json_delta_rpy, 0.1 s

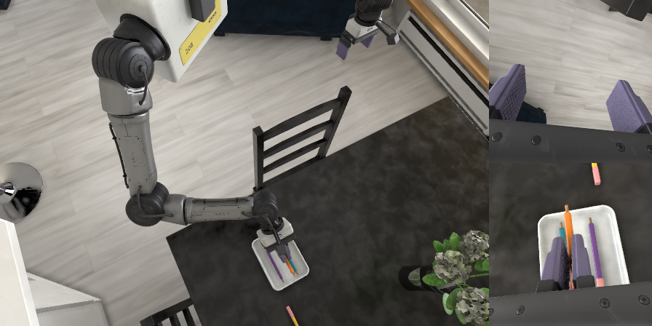R 569 -389 825, 65 -44 -62, -56 -83 0, 8. L 475 278 986, 5 -12 -99, -48 -87 8, 94. Base. Camera 490 -503 1774, -16 31 -94, 88 48 1

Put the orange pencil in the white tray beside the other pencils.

{"right": {"position": {"x": 0.2, "y": -0.5, "z": -0.1}, "grip": 0.01}}
